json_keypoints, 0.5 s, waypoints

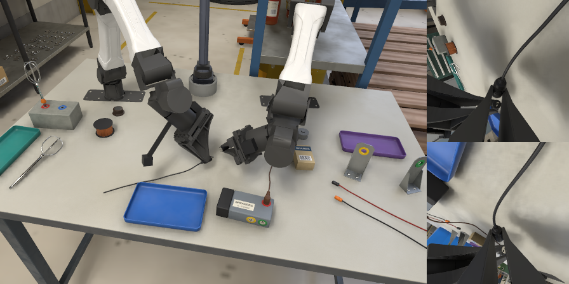R 401 16 41, 3 70 -72, -66 -52 -54, 13. L 361 75 45, -19 -80 -56, 50 42 -76, 14. Camera 969 29 578, -76 1 -65, -1 100 3
{"right": {"points": [397.5, -67.1, 126.7, 411.8, 25.0, 49.5, 390.3, 8.0, 32.0]}, "left": {"points": [383.4, 171.1, 112.7, 369.4, 81.6, 32.1, 352.5, 67.5, 57.8]}}

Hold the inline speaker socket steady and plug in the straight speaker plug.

{"right": {"points": [392.0, -58.8, 125.3, 403.8, 31.8, 46.6, 389.3, 20.0, 34.1]}, "left": {"points": [387.3, 172.2, 108.1, 369.3, 79.0, 33.7, 357.9, 69.4, 52.3]}}
